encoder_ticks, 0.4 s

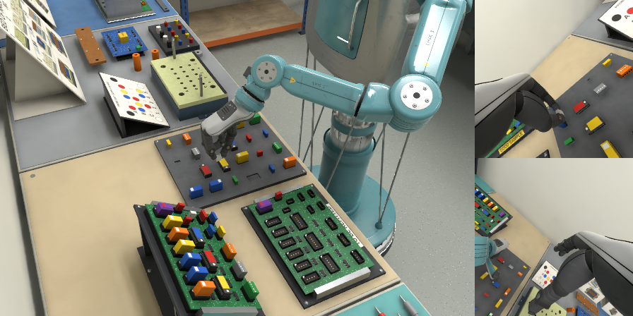R joints 123 2 -87 89 -101 92 -94, 467 70 393, 0 0 -100, 100 0 0, 96, tips 15 -12 123, 21 106 124, 4 106 125. L joints 50 39 -55 99 27 -71 52, 562 208 77, 3 0 -100, -100 -2 -3, 1, tips 15 -35 124, 16 -58 125, 7 -44 65. Torso joints 330. Base. Camera 869 944 780, -32 -67 -67, -91 42 1
3443,2070,1056,3057,903,3096,983,96,15,-12,123,21,106,124,4,106,125,2622,2487,1418,3172,2353,1239,2640,1,15,-35,124,16,-58,125,7,-44,65,330,0,0,2048

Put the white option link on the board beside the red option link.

3443,2069,1055,3057,903,3096,983,96,15,-12,123,21,106,124,4,106,125,2499,2701,1476,3334,2385,1311,2669,1,16,-46,120,18,-46,121,7,-45,63,330,0,0,2048
